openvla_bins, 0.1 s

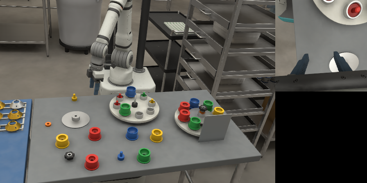R -232 -13 1528, -19 86 47, 42 51 -75, 64. Base. Camera 912, 10 -85 -52

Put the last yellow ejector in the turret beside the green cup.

112 128 133 131 118 118 149 128 128 128
